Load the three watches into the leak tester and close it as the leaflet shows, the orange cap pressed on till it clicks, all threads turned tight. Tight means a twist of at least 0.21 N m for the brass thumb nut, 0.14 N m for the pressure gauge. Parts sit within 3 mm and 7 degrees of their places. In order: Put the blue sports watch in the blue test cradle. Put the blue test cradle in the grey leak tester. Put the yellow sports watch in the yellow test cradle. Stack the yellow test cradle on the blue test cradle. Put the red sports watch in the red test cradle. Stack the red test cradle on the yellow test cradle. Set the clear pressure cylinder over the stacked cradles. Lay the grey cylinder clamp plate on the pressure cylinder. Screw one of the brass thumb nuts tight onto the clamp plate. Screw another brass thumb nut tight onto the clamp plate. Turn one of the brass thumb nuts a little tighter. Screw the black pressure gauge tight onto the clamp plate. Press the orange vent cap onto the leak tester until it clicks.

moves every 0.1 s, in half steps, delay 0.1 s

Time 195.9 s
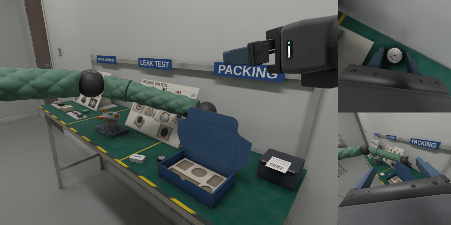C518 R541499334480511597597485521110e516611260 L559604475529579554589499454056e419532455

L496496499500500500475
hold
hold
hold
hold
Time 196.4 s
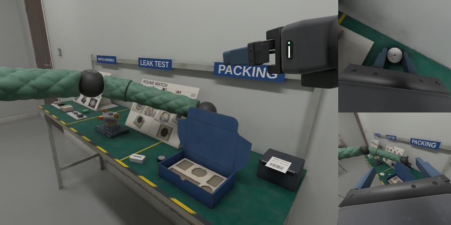C518 R541499334480511597597485521110e516611260 L559604475529579554589500454041e419532455

hold
L498486498
L497470496
L497442494e511478492
L497412492e507462495
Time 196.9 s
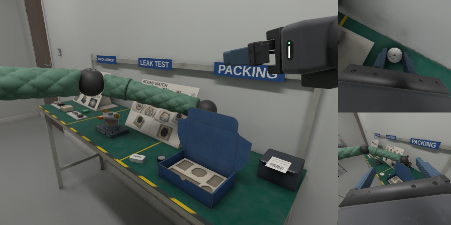C518 R541500334480511597597485521110e516611260 L559600474529579554589500454041e418531455

L495386493e506446497
Re492502503 L493372495e505444495
L491370497
L494364499
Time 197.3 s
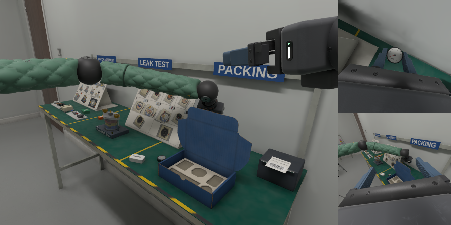C518 R541499334480510597597485521110e517611260 L558578473529579554588500453041e417519458

L491370497
L493366497
L486368498
L476368500
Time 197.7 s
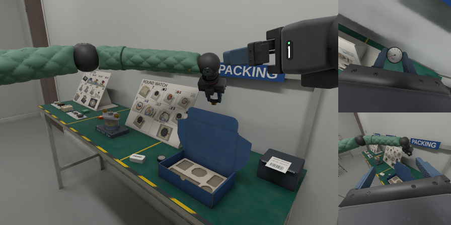C518 R541500334480511597597485521110e516611260 L557552473529579554589500453041e415506458

L448392504
L416418509
L389460514e419478553
L375496514
